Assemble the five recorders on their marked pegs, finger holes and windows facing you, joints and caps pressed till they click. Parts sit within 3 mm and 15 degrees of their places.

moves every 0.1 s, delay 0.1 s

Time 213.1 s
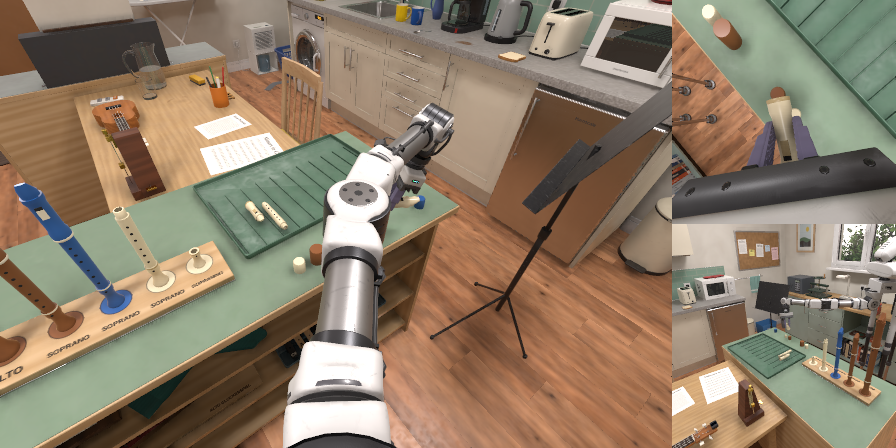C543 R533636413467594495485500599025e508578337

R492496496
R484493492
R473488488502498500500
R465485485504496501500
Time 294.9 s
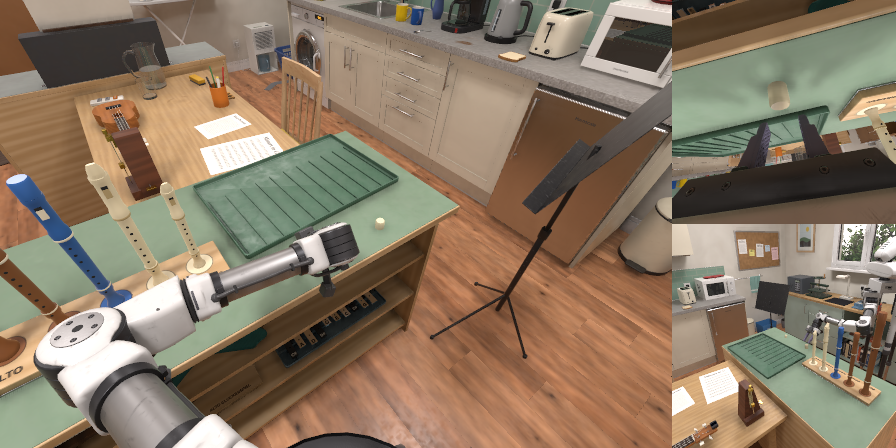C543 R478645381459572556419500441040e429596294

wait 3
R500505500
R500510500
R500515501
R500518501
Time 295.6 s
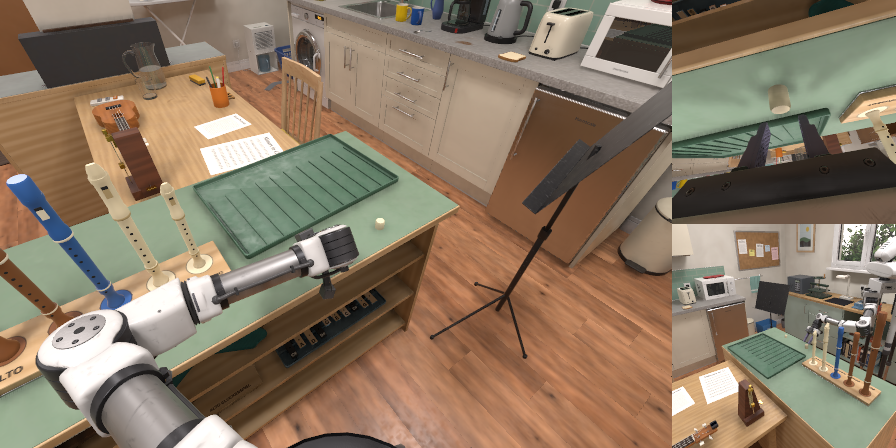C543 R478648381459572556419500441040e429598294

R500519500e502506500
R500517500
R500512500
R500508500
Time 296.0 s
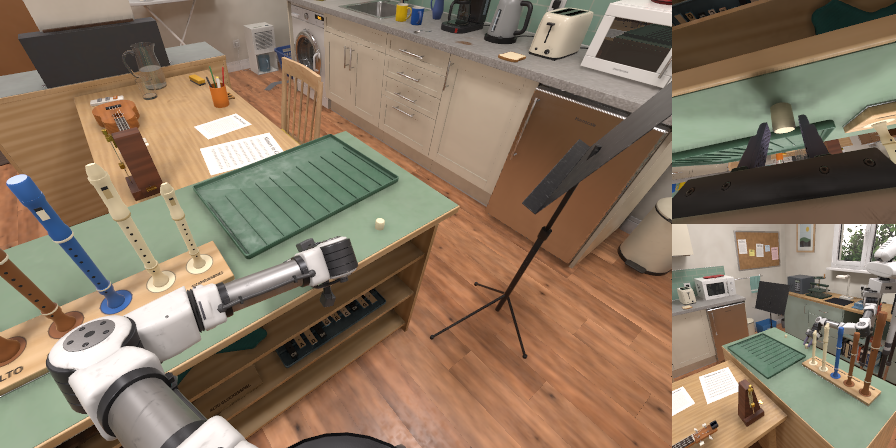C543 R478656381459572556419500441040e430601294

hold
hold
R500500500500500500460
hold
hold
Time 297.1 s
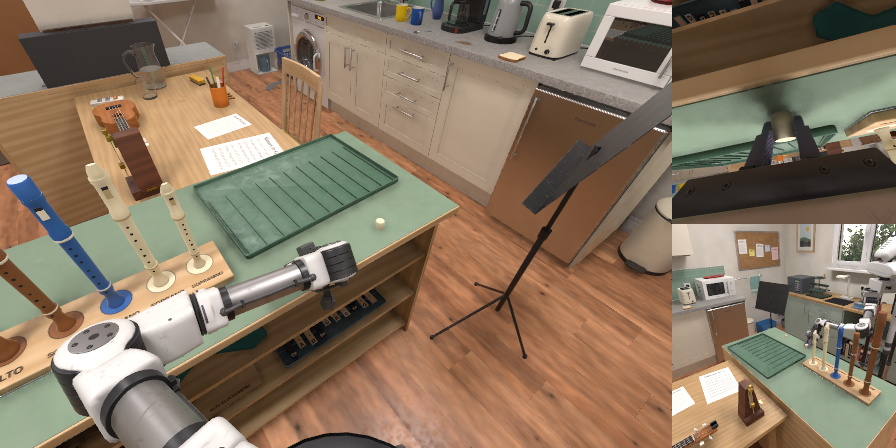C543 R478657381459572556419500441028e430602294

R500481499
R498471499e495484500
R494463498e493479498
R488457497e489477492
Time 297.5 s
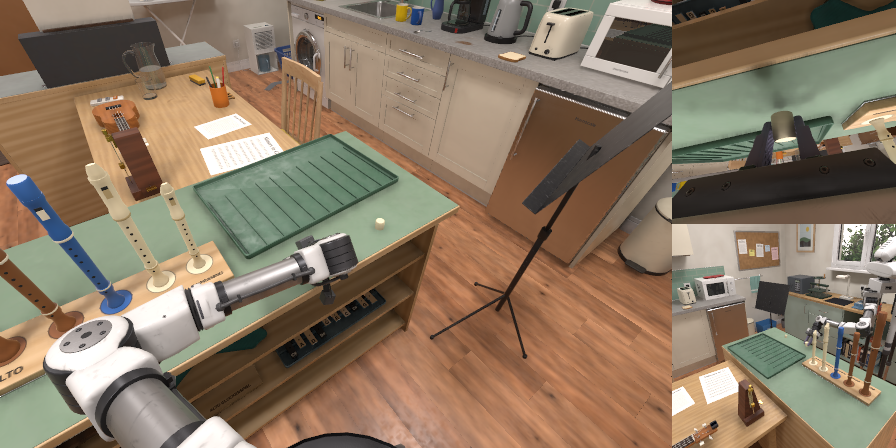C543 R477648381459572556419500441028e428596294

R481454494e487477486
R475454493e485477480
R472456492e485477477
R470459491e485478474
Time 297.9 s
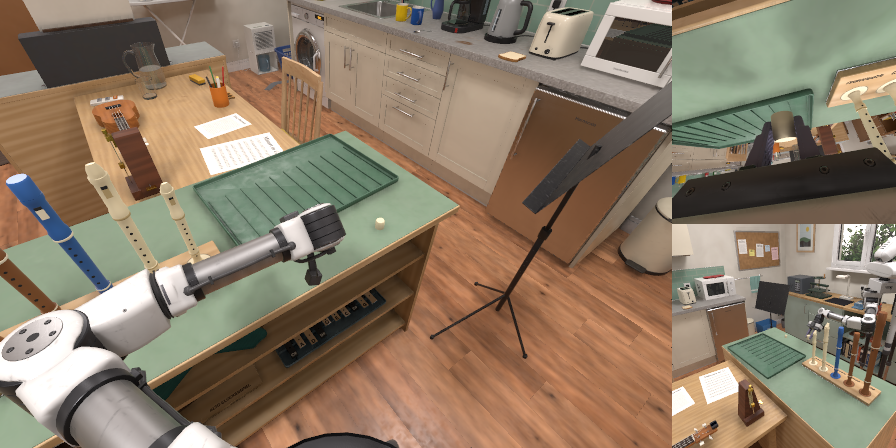C543 R468629378460572556419501441028e422586286

R468461490e487480473
R466461490e488481471
R466462490
R466462490
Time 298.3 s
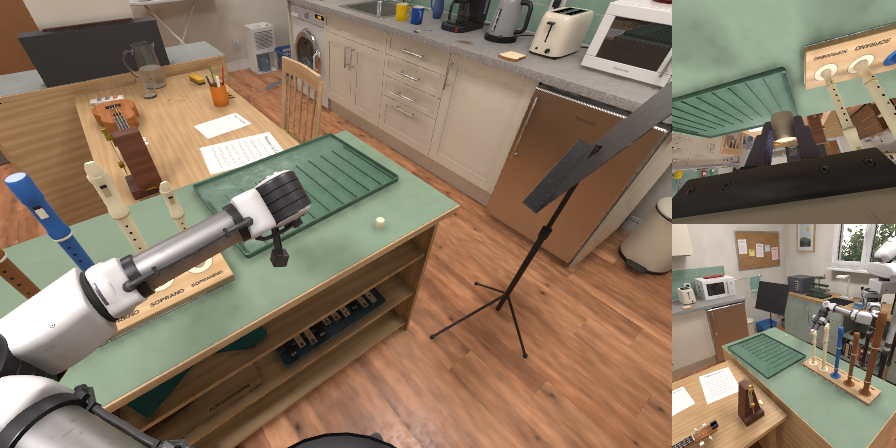C543 R455611374460572556419501441028e417578273

R466463490e492485471
R465463490e494482472
R465462490e495483473
R466462489
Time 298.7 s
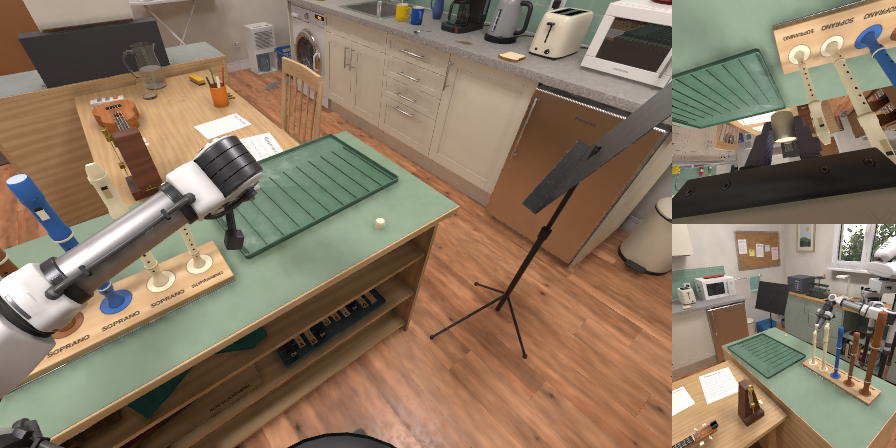C543 R438593368460572556419501441028e414572261

R466462490
R465463490
R465463490e500486482
R464463490e501485485
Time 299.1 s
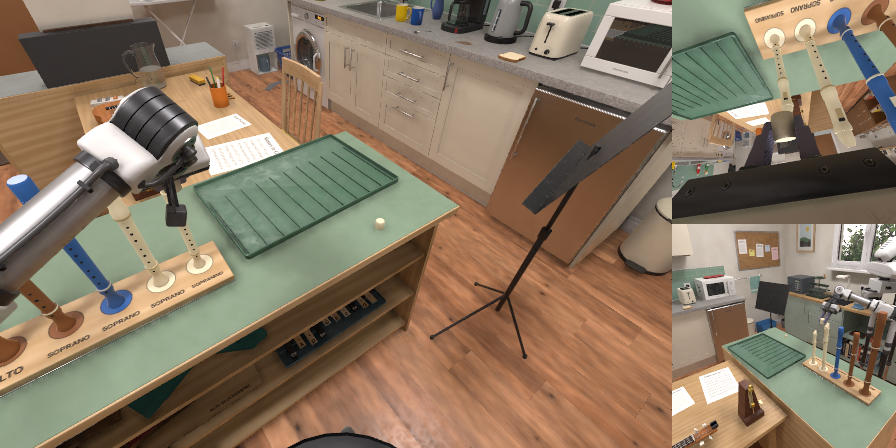C543 R425579364460572556419501441028e414567253

R463464492e501488488
R460470496e501491492
R458477500e501493496
R465492506
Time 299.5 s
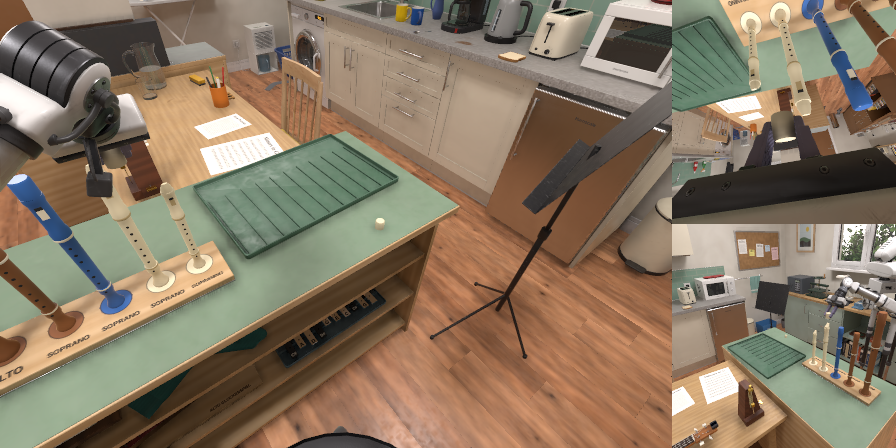C543 R407564361460572556419501441028e414562249

R476507512
R486512512
R493509508
R498505503
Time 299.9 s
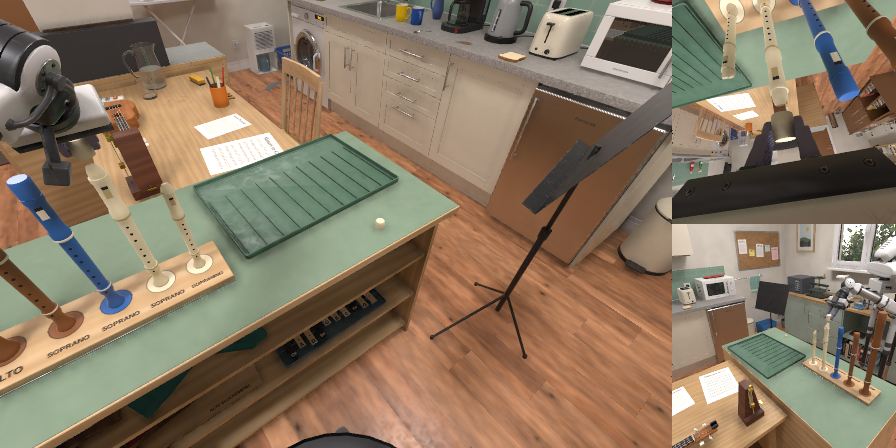C543 R399567365460572556419501441028e414565252

hold
R500501501
hold
R500500500
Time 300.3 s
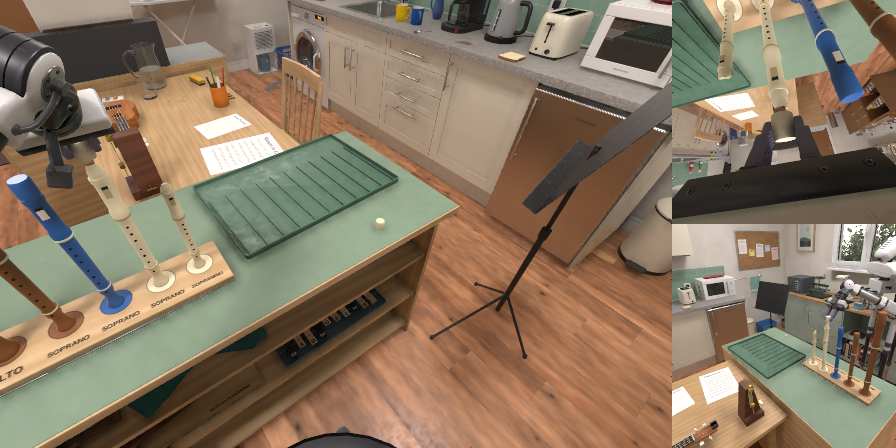C543 R399568366459572557419501441028e414565252

hold
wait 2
R500503500
R500506500499500500500
R500507500
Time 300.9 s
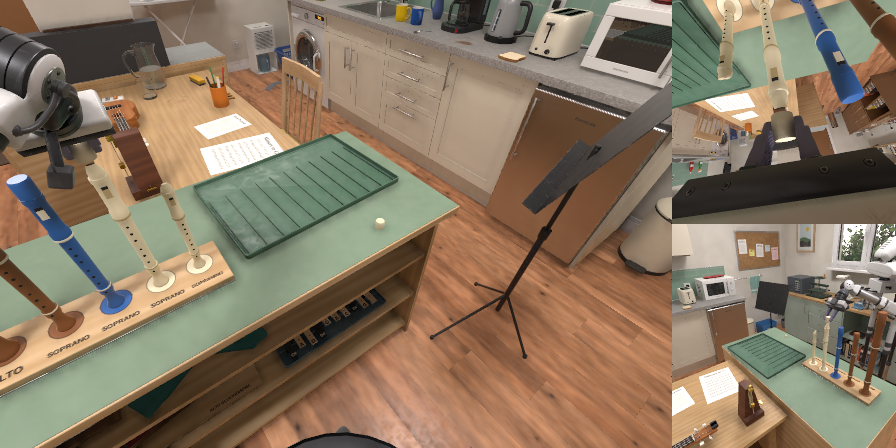C543 R399569366459572556419501441028e414566252

R500506500
R499505500
R499505501
R499505502
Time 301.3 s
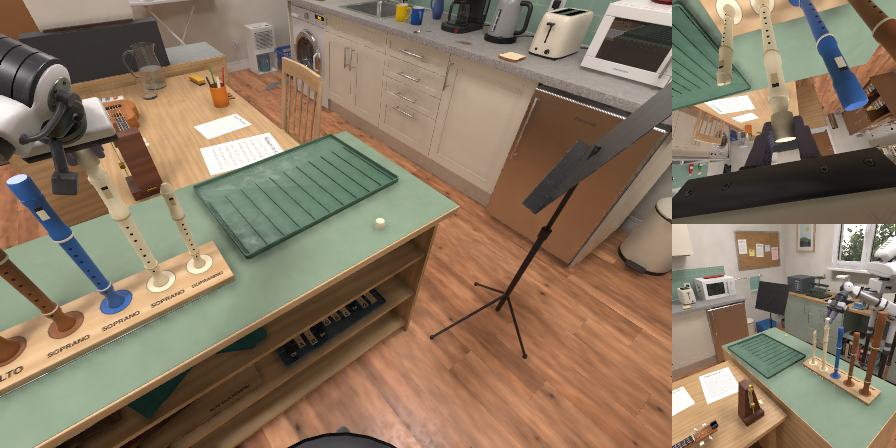C543 R399571366459572556419500441028e414567252

R499505502e500500499
R499504501
hold
R500500500
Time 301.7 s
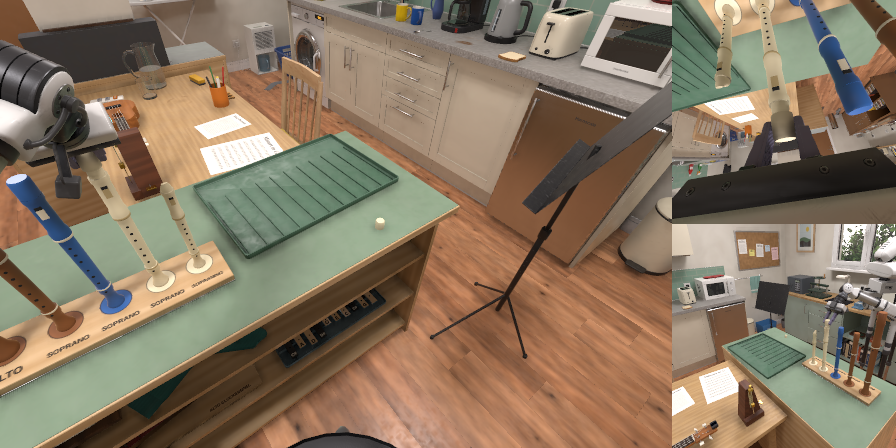C543 R398573366459572556419500441028e414567252

hold
R500500500
R500504500
R500507500
R500509500
R500509500
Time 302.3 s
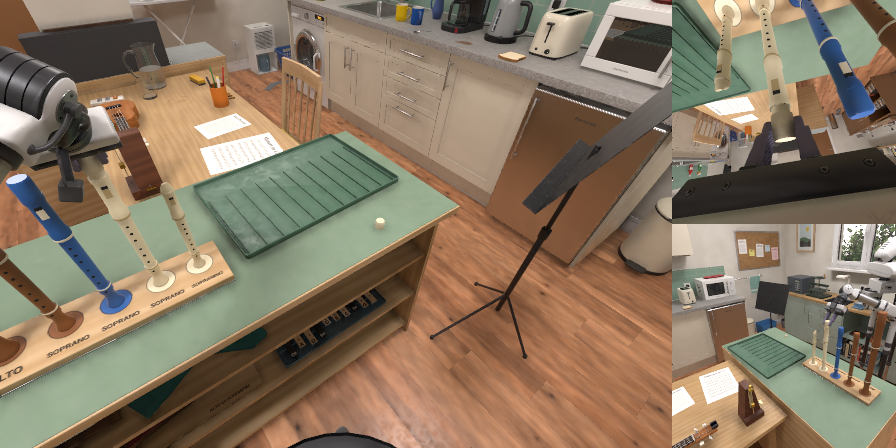C543 R398575366459572556419500441028e414569251

R500509501500500499500
R499509501499500499500
R499510501
R499511502
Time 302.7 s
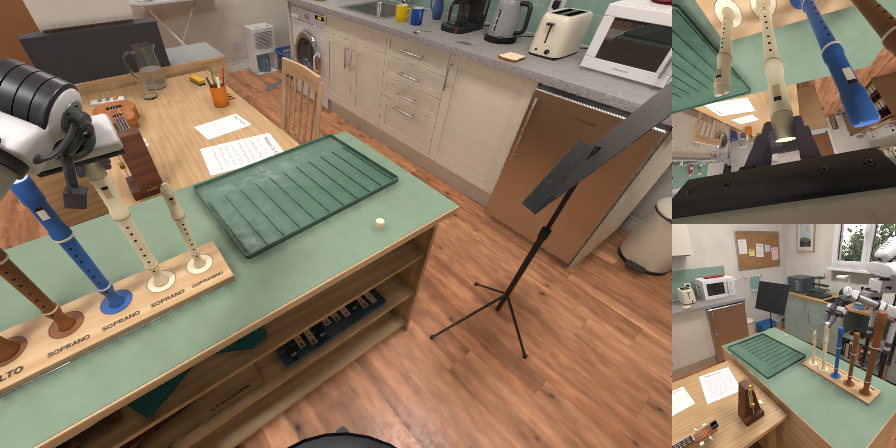C543 R398577367459572556419501441028e413571251

R499511502
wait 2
R500506500
R501502499499500499515
hold
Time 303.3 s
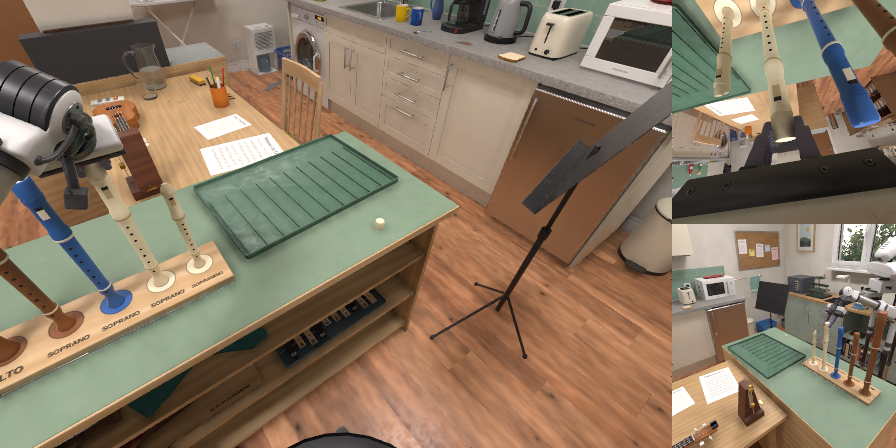C543 R398577367459572557419501441028e413571251

R500501500
R500500500e500496499
hold
hold
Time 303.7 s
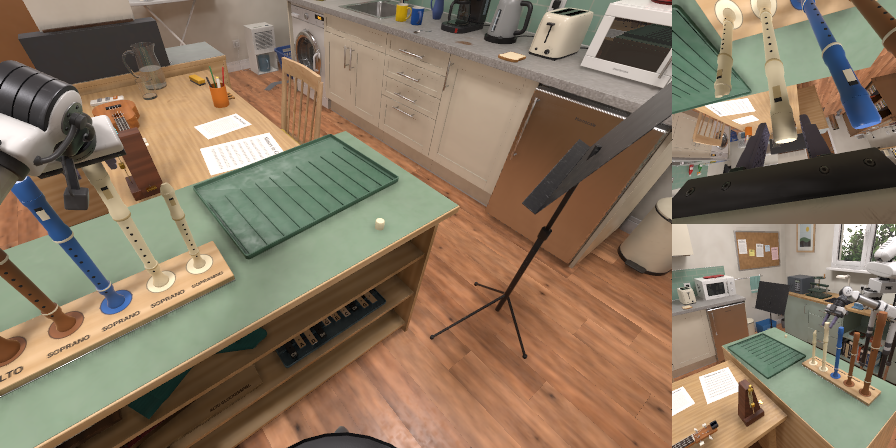C543 R399578366460572556419501441043e413570251

hold
hold
R504493495
R509486490500500500494
R518481486
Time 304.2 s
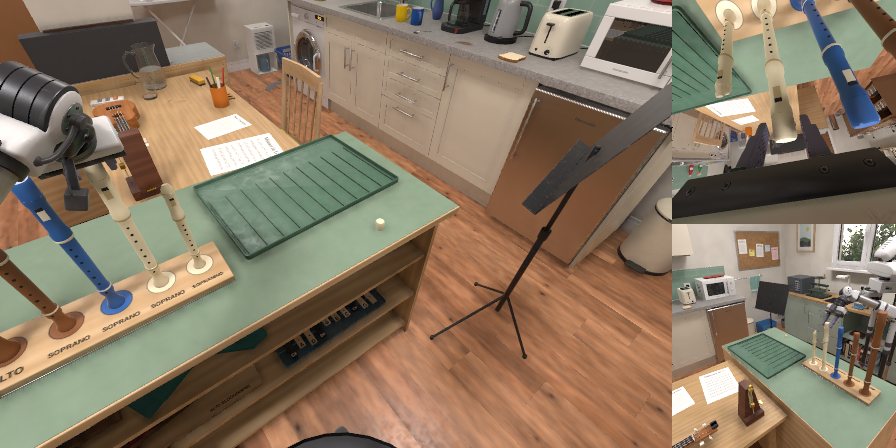C543 R400576365460572556419501441043e413569250

R527482486e502486495
R539492495e502487502
R547505506e502492514
R549515514e502497523
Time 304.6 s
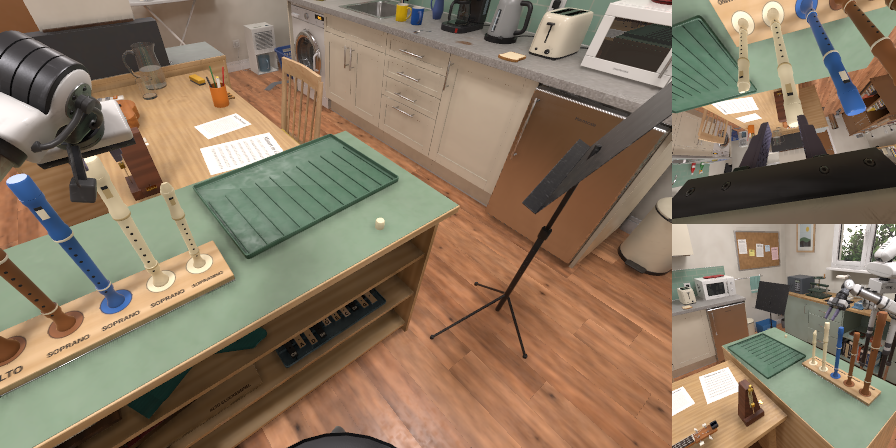C543 R413570362460572556419501441037e414564251

R547520518e503498528
R545522520
R544524521
R543525521
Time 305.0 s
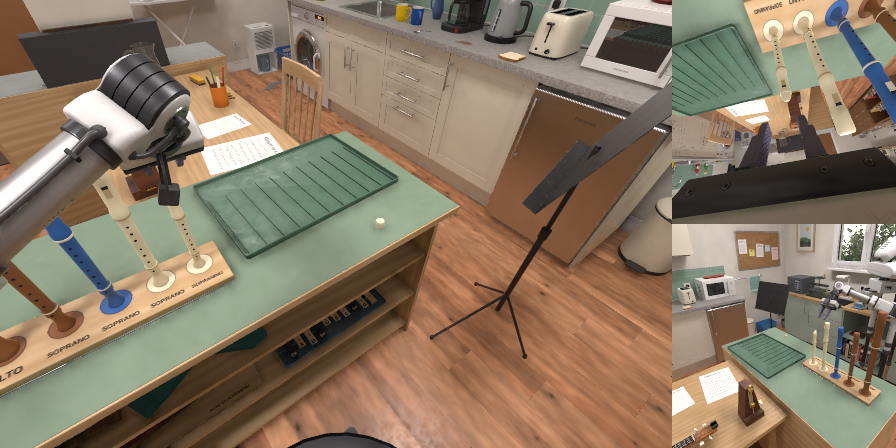C543 R435580371460573556419501441037e416564264

R543525521e509502536
R543524521e512501538
R543524521e514502539
R544524522e516504540
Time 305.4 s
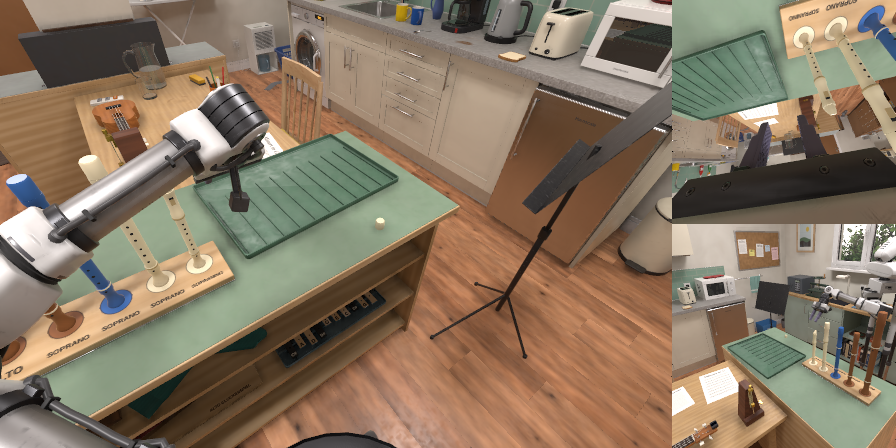C543 R451589379460573556419501441037e420565280

R544525522e519506541
R543525521e521505539
R543524521501500501500
R543524521
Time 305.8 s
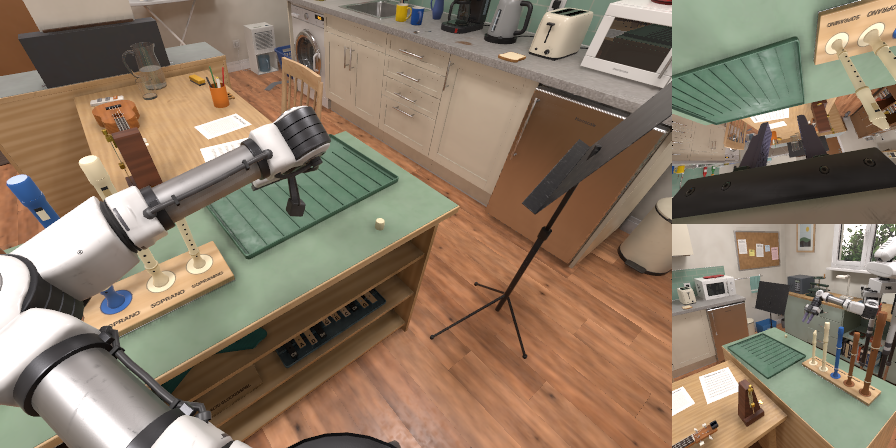C543 R470600389460573555419501441037e429567297

R544524521
R543525521e530509535
R543524521e532508533
R543524521e535511532
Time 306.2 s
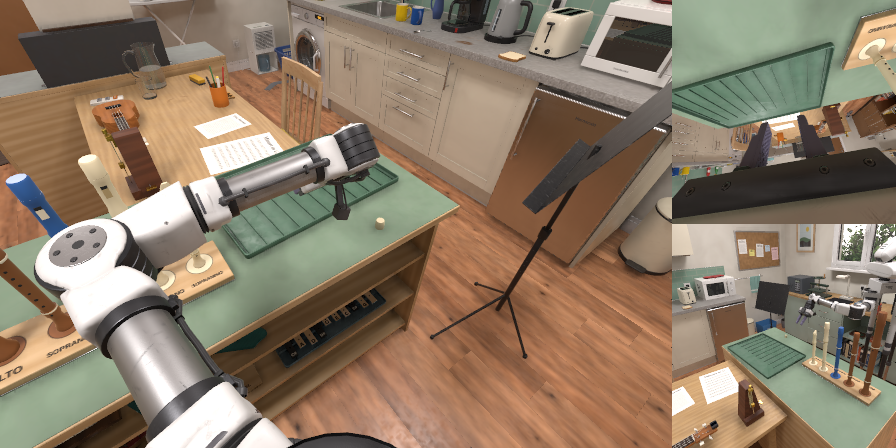C543 R491612399459572556420500441037e442572313

R544524521e535513529
R544524522e537514527
R543525521e539512525
R542527521
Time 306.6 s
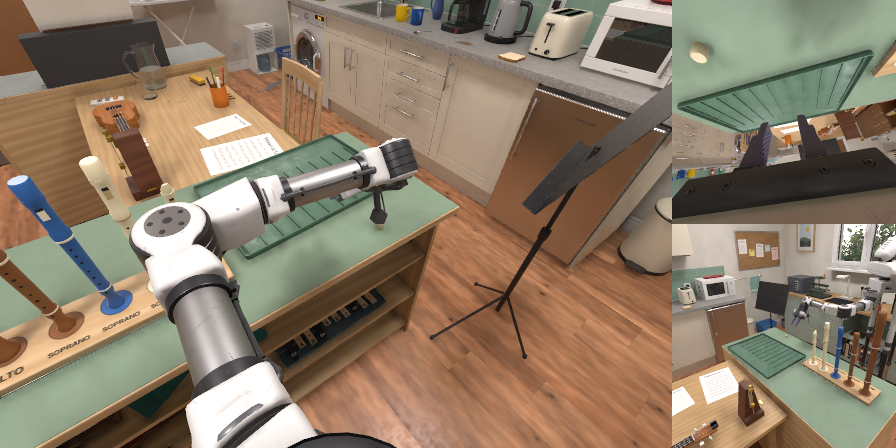C543 R509622408459572556420500441037e458578325

R542527521
R540530519e541516516
R536532517e539514513
R526532513
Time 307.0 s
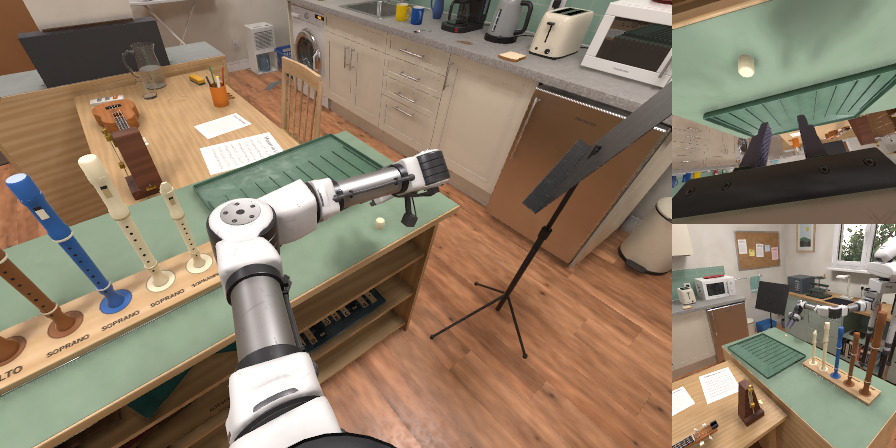C543 R524634416459572555420500440037e476584333

R516530508
R507521504
R502513501
R500506500
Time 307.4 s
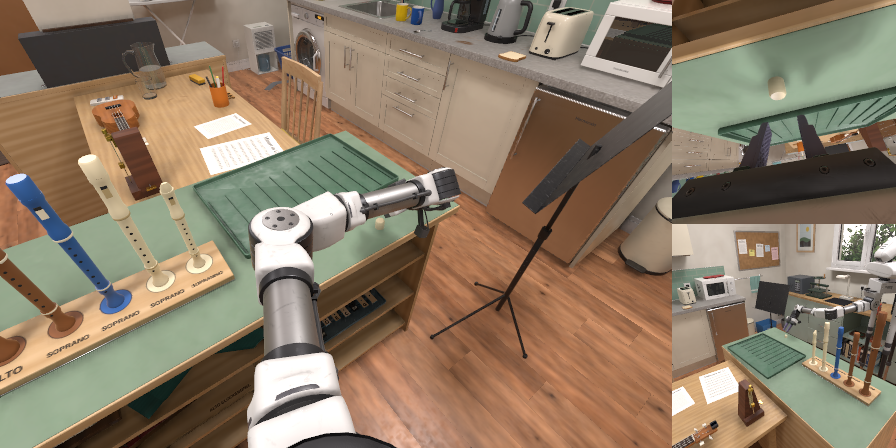C543 R530644419459572556420500441037e482589334

R499503500
hold
hold
hold
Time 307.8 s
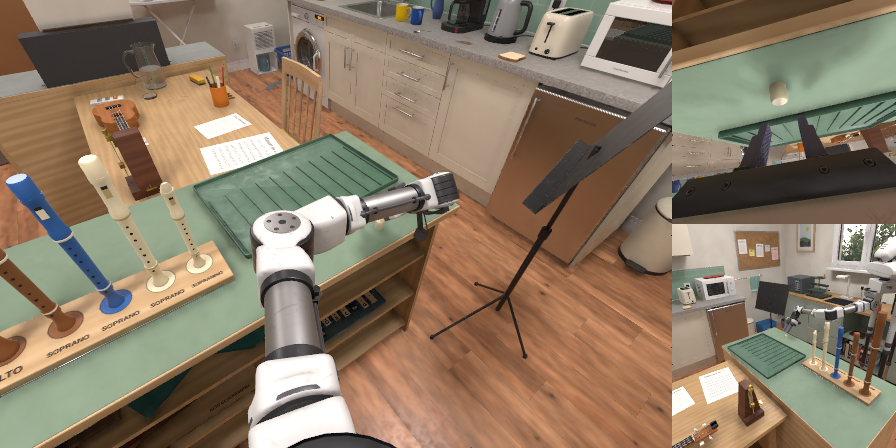C543 R530645419459572556419500441037e482590334

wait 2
R500505499
R500511499
R500516500
R500518501e502506499
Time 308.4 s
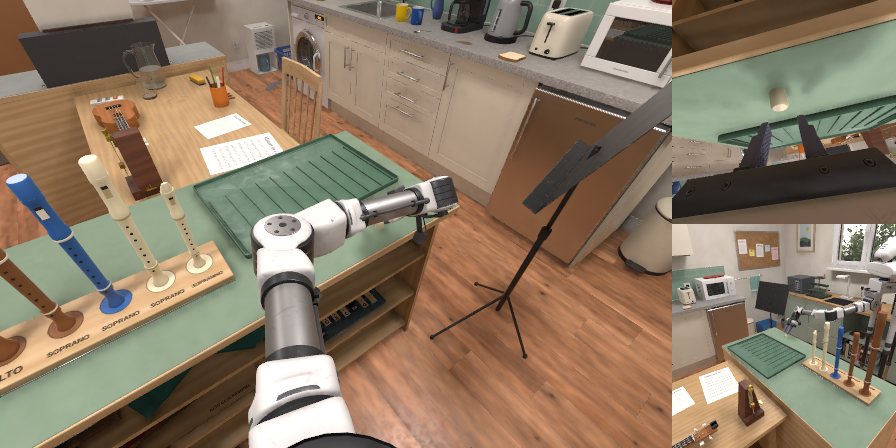C543 R530649419459572556419500441037e482592334

R500518500e502506499
R500516499e502507499
R501513500e502505499
R500508500
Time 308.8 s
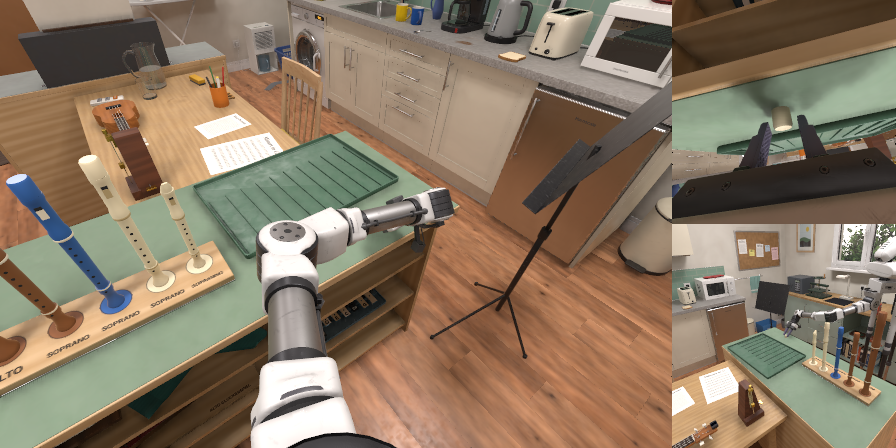C543 R530657419459572556419500441037e483595333

R500504500
hold
R500500500
R500500500500500500463
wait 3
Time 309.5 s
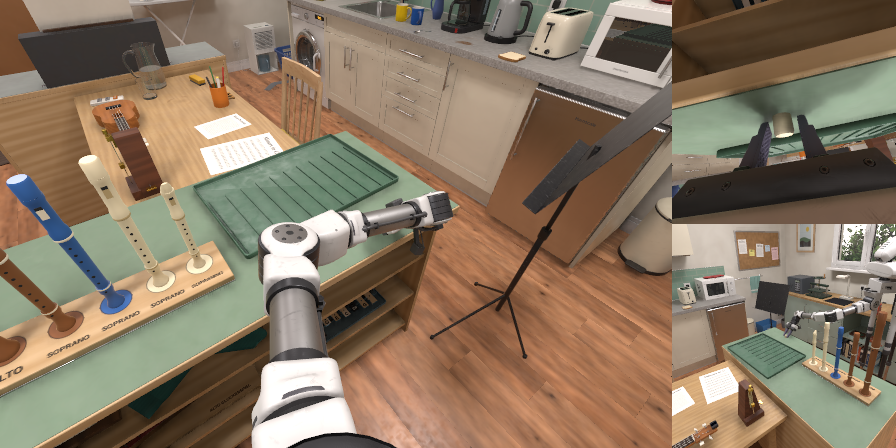C543 R530657419459572556420500441037e484595333

hold
hold
hold
hold
R500490500
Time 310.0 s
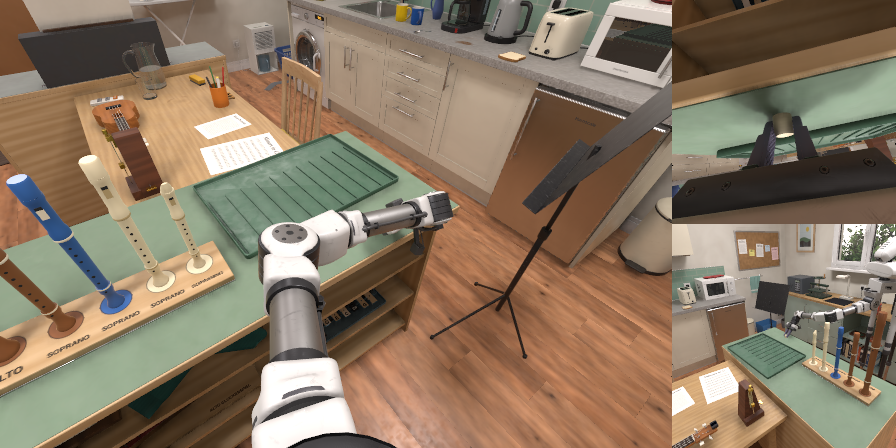C543 R530657419459572556420500441024e484595333

R499480499
R496468498
R491461496e484479499
R481458492500500500500e475476496
